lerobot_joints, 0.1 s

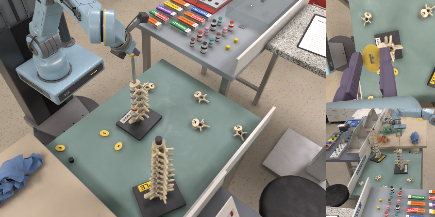R joints 2 29 -17 62 0 124 33, 598 2 381, 1 59 -81, 100 -1 0, 26. Torso joints 385. Base. Camera 1070 -514 967, -35 51 -78, 81 59 2
{"j1.pos": 2.4, "j2.pos": 28.6, "j3.pos": -16.8, "j4.pos": 62.0, "j5.pos": -0.3, "j6.pos": 124.1, "j7.pos": 33.4, "grip.pos": 36, "t1.pos": 384.9, "forward.pos": 0.0, "left.pos": 0.0, "turn_left.pos": 0.0}

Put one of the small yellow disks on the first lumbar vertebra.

{"j1.pos": 2.3, "j2.pos": 28.5, "j3.pos": -17.0, "j4.pos": 63.1, "j5.pos": 0.3, "j6.pos": 123.0, "j7.pos": 33.4, "grip.pos": 1, "t1.pos": 385.0, "forward.pos": -0.1, "left.pos": -0.1, "turn_left.pos": 0.0}
